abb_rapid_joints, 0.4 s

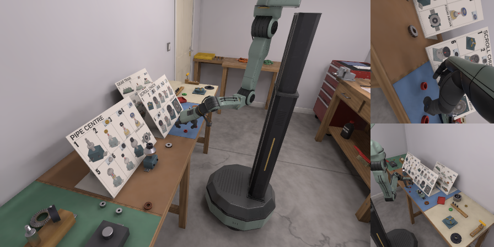R joints -62 3 100 -45 -86 27, 425 309 32, 22 -45 -87, 93 37 4, 39, tips 19 16 141, 20 96 142, 8 52 89, -13 49 79. Torso joints 748. Base. Camera 95 1312 654, 28 -83 -49, -94 -33 3
MoveAbsJ [-62.0,2.7,100.2,-45.5,-86.2,26.8], vmax, fine, tool0;
g_MoveTo 39.5;
Set_thumb [19.3,15.7,140.8];
Set_index [19.9,96.3,142.2];
Set_middle [8.1,52.2,89.1];
Set_ring [-13.3,48.8,79.2];
Set_torso [748.0];
Set_base [0.0,0.0,0.0];

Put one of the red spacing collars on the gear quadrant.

MoveAbsJ [-62.1,2.6,97.4,-45.9,-84.2,29.6], vmax, fine, tool0;
g_MoveTo 24.2;
Set_thumb [21.1,23.9,131.5];
Set_index [21.5,87.4,132.5];
Set_middle [8.1,52.3,88.8];
Set_ring [-13.3,48.8,79.3];
